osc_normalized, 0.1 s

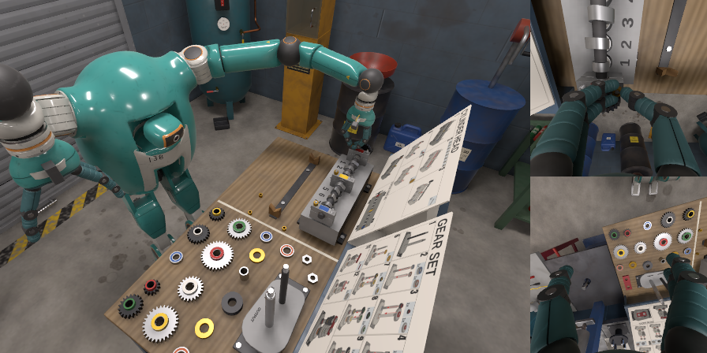R 418 -319 1205, 0 0 -100, 0 100 0, 126, tips 0 -75 146, 12 74 147, -12 74 147. L 555 489 978, -1 -1 -100, -98 -19 1, 1, tips 0 11 145, 12 -8 146, -12 -8 146. Base. Camera 901 -342 1629, -49 53 -70, 73 69 1

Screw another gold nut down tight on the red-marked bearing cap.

[0.000, 0.000, 0.000, 0.000, 0.000, 0.000, -1.00, 0.000, 0.000, 0.000, 0.000, 0.000, 0.000, 0.000, 0.000, 0.000, 0.001, -0.004, 0.000, 0.000, 0.003, 0.326, 1.00, 0.000, 0.008, 0.000, 0.000, -0.002, 0.006, 0.000, -0.012, 0.006, 0.000, 0.000, 0.000]
